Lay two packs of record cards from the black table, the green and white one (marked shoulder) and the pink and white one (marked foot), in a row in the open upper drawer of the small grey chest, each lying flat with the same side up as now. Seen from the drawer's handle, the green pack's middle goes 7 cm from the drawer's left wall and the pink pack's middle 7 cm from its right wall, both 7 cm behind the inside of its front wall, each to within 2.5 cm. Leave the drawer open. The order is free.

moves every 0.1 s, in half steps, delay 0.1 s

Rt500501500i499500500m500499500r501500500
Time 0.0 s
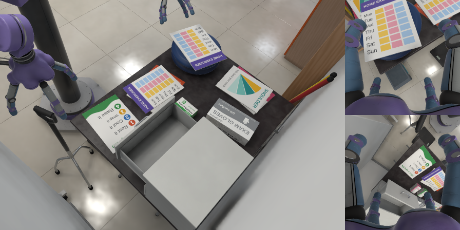C560 R414697374500600500573500568196t500390679i609500679m500609679r391500679 L534763560531567432438460433196t500610679i610500679m500390679r390500679

R507504503499498496500t500512500i488500500m500488500r512500500
R517510504496492491500
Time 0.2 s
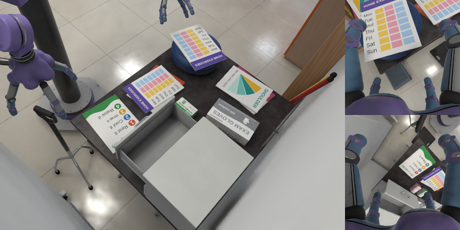C560 R414697374500600500573500568196t500391679i608500679m500608679r392500679 L534763560531567432438460433196t500610679i610500679m500390679r390500679

R528518506495488485500t500510499i489500499m500489499r511500499
R536524506494484481500t500506499i490500499m500490499r510500499
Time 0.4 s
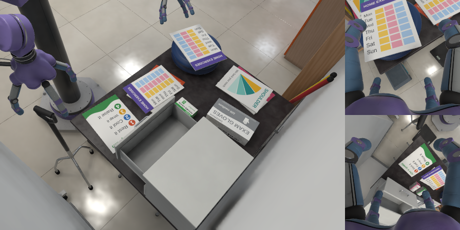C560 R417698375504600498571498571177t500402679i598500679m500598679r402500679 L534763560531567432438460433196t500610679i610500679m500390679r390500679

R545528511491480477500t500505500i489500500m500489500r511500500
R554532513490478473500t500506500i488500500m500488500r512500500
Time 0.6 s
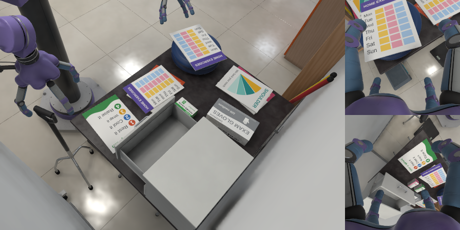C560 R421701375512599496566495575167t500405679i592500679m500592679r408500679 L534763560531567432438460433196t500610679i610500679m500390679r390500679

R557534516490478472500t500507500i487500500m500487500r513500500
R558536514490478472500t500508500i488500500m500488500r512500500
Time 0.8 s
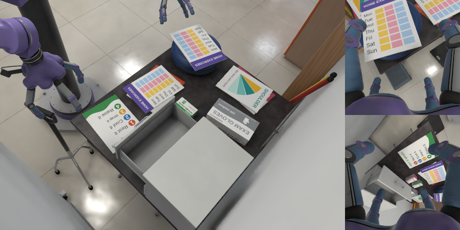C560 R427704377521597494559492581156t500409679i585500679m500585679r415500679 L534763560531567432438460433196t500610679i610500679m500390679r390500679

R561536515488476472500t500508500i488500500m500488500r512500500
R561538517488476472500t500509500i488500500m500488500r512500500
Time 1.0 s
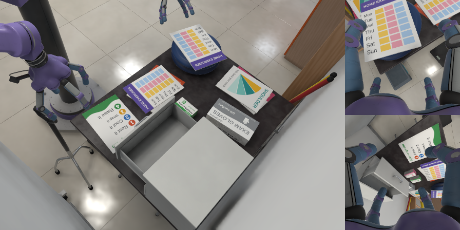C560 R433708378532595493551490586144t500414679i577500679m500577679r423500679 L534763560531567432438460433196t500610679i610500679m500390679r390500679

R561540517488476472500t500509500i488500500m500488500r512500500
R561540517488478472500t500510500i495500500m500495500r505500500
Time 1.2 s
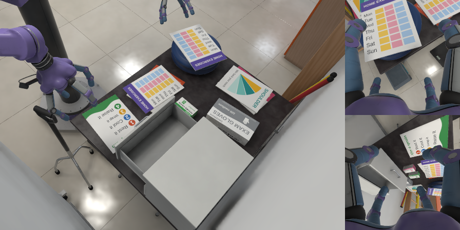C560 R440712380541591492542489590131t500420679i570500679m500570679r430500679 L534763560531567432438460433196t500610679i610500679m500390679r390500679

R560542520488478472500t500510500i495500500m500495500r505500500
R558542520488478472500t500512500i497500500m500497500r503500500
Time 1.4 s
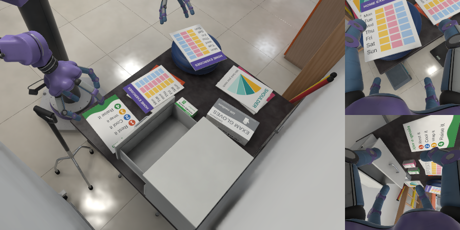C560 R446716382551586492533489594121t500426679i566500679m500566679r434500679 L534763560531567432438460433196t500610679i610500679m500390679r390500679

R556546521486478472500t500501500
R554546523485480470500t500506499i486500498m500486498r514500498
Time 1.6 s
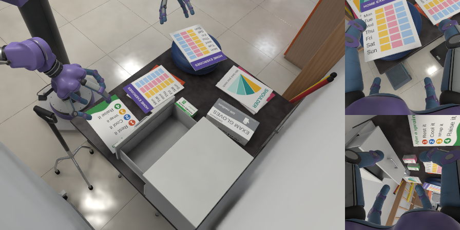C560 R452720384560580493524491597112t500433679i564500679m500564679r436500679 L534763560531567432438460433196t500610679i610500679m500390679r390500679

R550548524485480470500t500504500i499500500m500499500r501500500
R546548525485480470500t500511499i489500498m500489498r511500498
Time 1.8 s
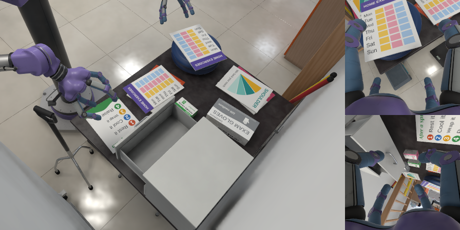C560 R458725387568573494515494599105t500434678i558500678m500558678r442500678 L534763560531567432438460433196t500610679i610500679m500390679r390500679

R547550527485482470500t500502501i506500501m500506501r494500501
R545552527483486469500
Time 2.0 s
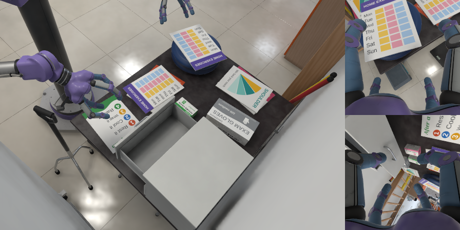C560 R463729390576565496507498600097t500440678i556500678m500556678r444500678 L534763560531567432438460433196t500610679i610500679m500390679r390500679

R543552529481488469500
R542554532481490469500
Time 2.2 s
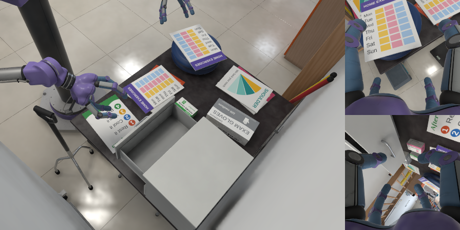C560 R468734393583556496502504600104t500438679i561500679m500561679r439500679 L534763560531567432438460433196t500610679i610500679m500390679r390500679

R542556534481492469500
R540556534479496470500
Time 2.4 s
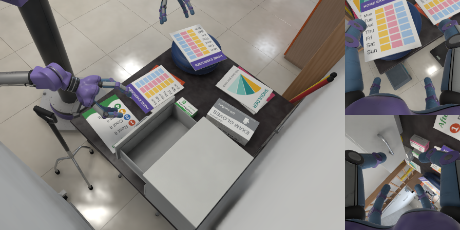C560 R473739396588546496499510599105t500438679i562500679m500562679r438500679 L534763560531567432438460433196t500610679i610500679m500390679r390500679

R540556534479500470500
R540554534479502472500
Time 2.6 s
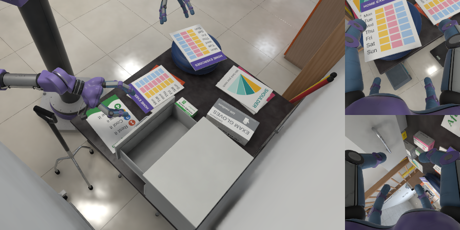C560 R478744400593536494499518598106t500438679i563500679m500563679r437500679 L534763560531567432438460433196t500610679i610500679m500390679r390500679

R544554533478506474500
R548554534478512476500
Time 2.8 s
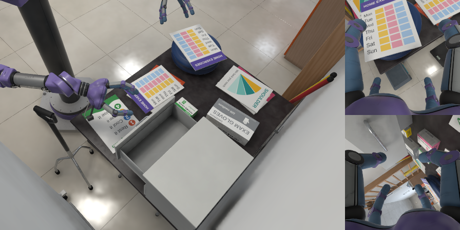C560 R482749403596526491502526597106t500438679i563500679m500563679r437500679 L534763560531567432438460432196t500610679i610500679m500390679r390500679

R552554534479516478500
R556552531479520480500
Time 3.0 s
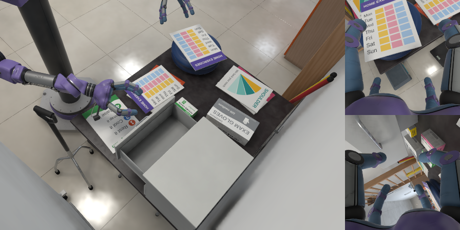C560 R488755407597517485509533594106t500438679i563500679m500563679r437500679 L534763560531567432438460432196t500610679i610500679m500390679r390500679

R557548526478524484500
R552542523482524492500
